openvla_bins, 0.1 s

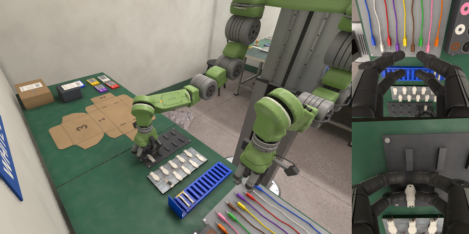R -124 169 831, -3 81 58, 75 -37 55, 8, tips 19 -14 128, 18 9 128, -18 15 131, -18 -15 131. L 212 189 555, -3 81 59, -75 37 -55, 18, tips 18 17 147, 18 -17 146, -18 -17 146, -18 17 146. Base. Camera 636, 2 -81 -59

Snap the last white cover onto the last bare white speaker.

128 128 128 128 128 128 18 128 128 130 128 134 131 128 134 131 128 122 131 128 128 128 128 128 128 37 128 128 128 128 128 128 128 128 128 128 128 128 128 128 128
